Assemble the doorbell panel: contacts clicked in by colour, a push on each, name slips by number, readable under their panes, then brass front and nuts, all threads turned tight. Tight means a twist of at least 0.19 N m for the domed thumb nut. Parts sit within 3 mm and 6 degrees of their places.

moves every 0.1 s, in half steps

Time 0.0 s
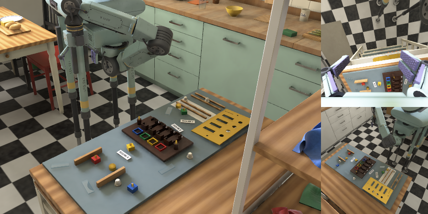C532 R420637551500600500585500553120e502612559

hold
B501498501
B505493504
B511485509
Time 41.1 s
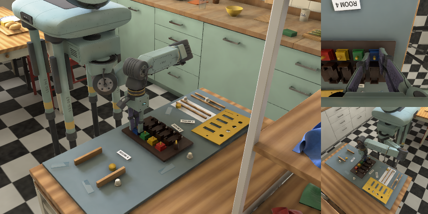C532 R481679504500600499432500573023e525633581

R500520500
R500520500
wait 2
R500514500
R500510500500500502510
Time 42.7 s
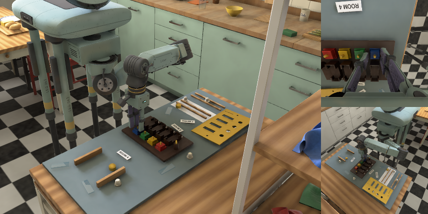C532 R481676503499600499432500573031e525632581

R538452475500492500500
R559458460500488500500
R580474445500484500500
R598488433502480498500
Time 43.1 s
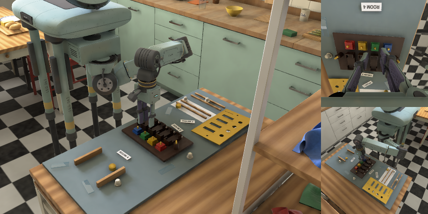C532 R493667495499600499426499568031e524629578

R607496427502478498500
R612500424500476498500
R609506427498478498500
R600514433499480496500
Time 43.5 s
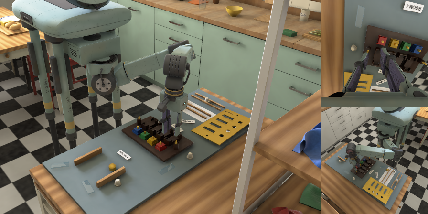C532 R516667480498600500416498555031e524629567

R580524445499484496500
R560530458497488497500
R536532476498492498500
R516530488
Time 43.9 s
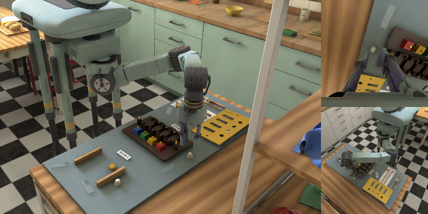C532 R530672471499600500411499546031e525632559

R505524495
R502516498
R500508500
hold
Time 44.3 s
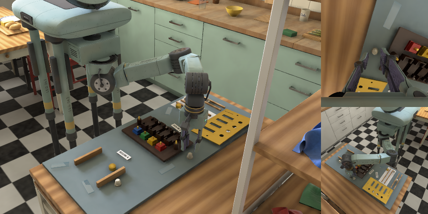C532 R530676471499600500411500546031e525634559

hold
hold
hold
R500508500500500500493
R500516500
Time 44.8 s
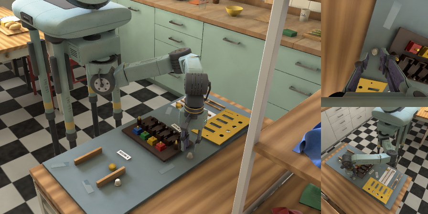C532 R530677471500600500411500546028e526634559

R500526502
R500530502
R500528500
R500520498
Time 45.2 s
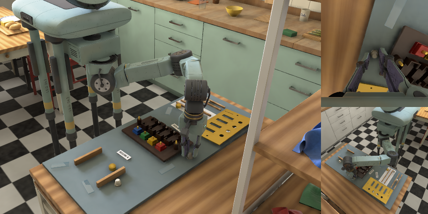C532 R530683471499600500411500546024e526637560

R498510500
R498504500
R500500500
hold
R500500500500500498483
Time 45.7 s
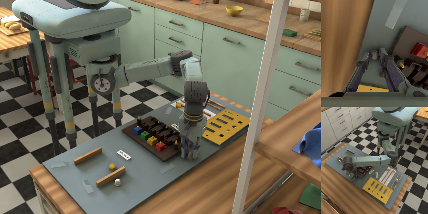C532 R530684471500600500411500546024e527637560

hold
hold
hold
hold
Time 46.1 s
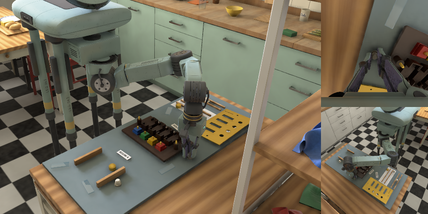C532 R530684471500600499411501546014e527637560

hold
hold
hold
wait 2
R500488500
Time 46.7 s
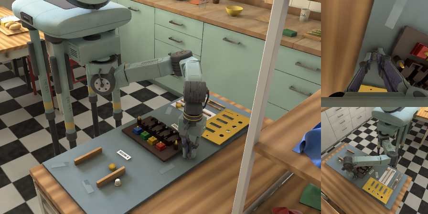C532 R530684471500600499411501546014e527637560

R500472500
R492452502500502500500
R481438506502506500500
R460436513502516500500
